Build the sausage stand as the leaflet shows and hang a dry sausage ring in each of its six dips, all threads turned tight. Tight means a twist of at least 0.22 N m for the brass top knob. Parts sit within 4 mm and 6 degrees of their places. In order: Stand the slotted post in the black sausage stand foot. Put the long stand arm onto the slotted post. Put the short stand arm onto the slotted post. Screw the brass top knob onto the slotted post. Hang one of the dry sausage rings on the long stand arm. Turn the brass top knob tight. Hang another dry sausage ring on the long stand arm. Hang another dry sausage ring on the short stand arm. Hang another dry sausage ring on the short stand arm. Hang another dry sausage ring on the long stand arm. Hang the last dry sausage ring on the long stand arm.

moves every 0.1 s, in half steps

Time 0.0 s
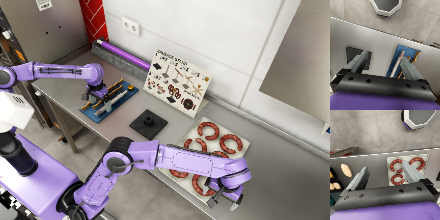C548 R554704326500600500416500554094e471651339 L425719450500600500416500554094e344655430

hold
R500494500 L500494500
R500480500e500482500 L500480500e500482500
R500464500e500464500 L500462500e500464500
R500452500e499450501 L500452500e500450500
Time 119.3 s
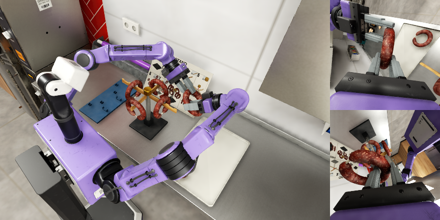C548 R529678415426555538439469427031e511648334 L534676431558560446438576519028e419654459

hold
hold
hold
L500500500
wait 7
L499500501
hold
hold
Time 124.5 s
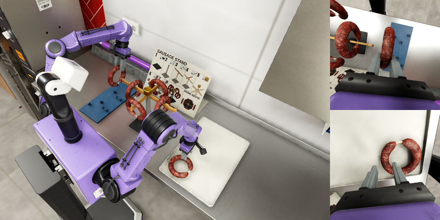C548 R537762404500600500439500421042e500645361 L444705504482595474420501560028e378660484

R500500497
hold
hold
hold
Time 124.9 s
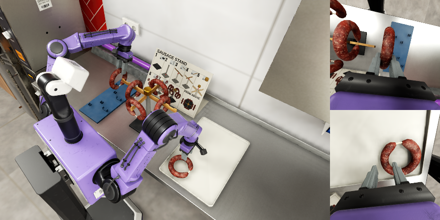C548 R537762404500600500439500421042e500645361 L445707503480595475421500561028e379660484

R500524500 L523500484
R503548500 L546502468
R501562499 L565506456
R503554500 L565510456e547500495
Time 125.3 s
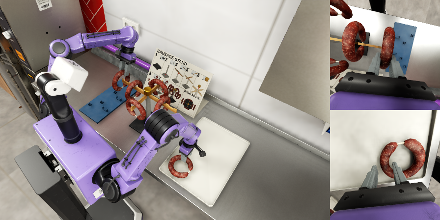C548 R537768404500600499439500421042e502648364 L451707499480595475421500561028e384659483

R501538499 L548514463
R499524501 L525514471
R497514500 L506514483
R497506500500500500460 L499512490
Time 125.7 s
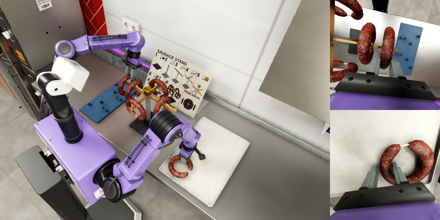C548 R537774404500600500439500421042e505651367 L458710493480595475421499561028e388660483

R499504499500500500460 L499510496
R501502499500500500470 L499506499500500500513
L500504500
hold
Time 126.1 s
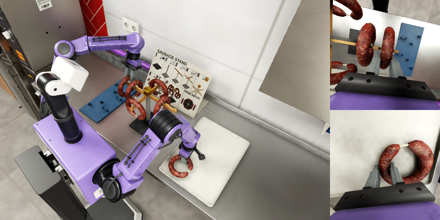C548 R537774404500600500439500421030e505651367 L457711493481595475421500561028e387660483

hold
hold
hold
hold
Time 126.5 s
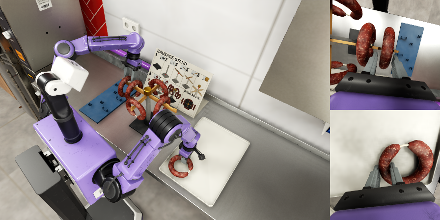C548 R537774404500600500439500421030e505651367 L457711493480595475421500561041e388660483

hold
R500502500
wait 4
L503500500
hold
hold
hold
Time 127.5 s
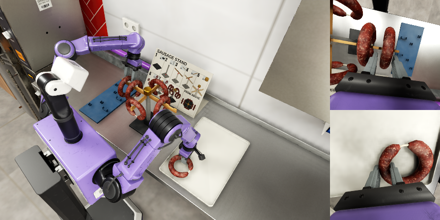C548 R537774404500600500439500421030e505651367 L458711493480595475421500561041e388660483

R500478500 L507472507
R500454500503500503500 L512442516
R500434506511500512500e498472442 L519408523
R497430508520500525500 L520394525
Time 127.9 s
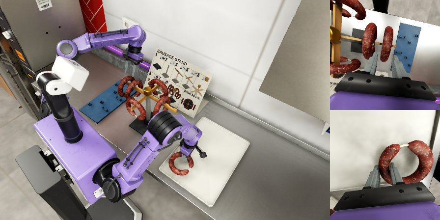C548 R537766405496600503439500421030e504648362 L460701496480595475421500561041e392658480

R498432515526500533500 L522392523
R501434521527500538500 L520404522
R505436528527500538500 L516438515
R505438531530498538500 L507472510
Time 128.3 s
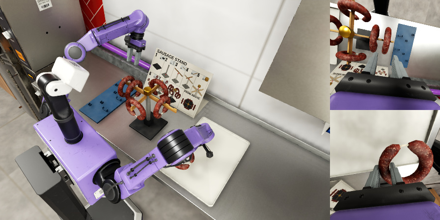C548 R537755408475595519439500421030e511649346 L463686499481595475421500561041e403654472

R504436534530498538500
R503438535530500538500
R506438538528500536500 L497500500
R507440540528500536500
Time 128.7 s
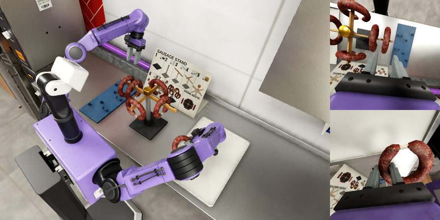C548 R538744415455582535439501420030e519656337 L463685500480595475421500561041e404654471

R507440540528500536500
R506440541528500536500
R504440543528500536500
R504440545528500536500
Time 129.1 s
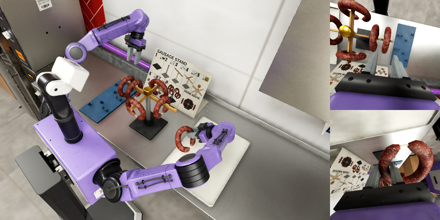C548 R539733422438563548439501420030e525665334 L463685500480595475421500561041e404654471

R503440547530500538500
R501442548530500538500
R498444548530500538500
R494446549528500536500
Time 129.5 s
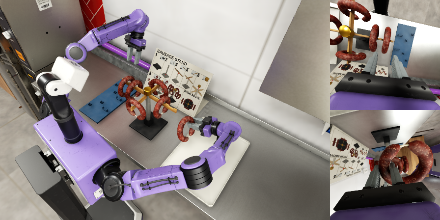C548 R539723431426537556440501420030e530673337 L463685500480595475421500561041e404654471

R487448550528500536500
R480454552528500536500
R470462553528500536500
R466470548527500535500
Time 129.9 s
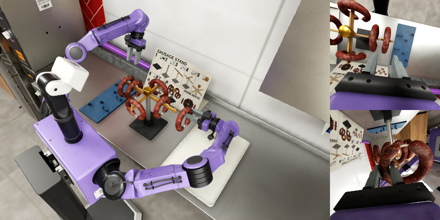C548 R535715440421510560440502420030e533681342 L463685500480595475421500561041e404654471

R473482533518500525500
hold
R496496501
hold
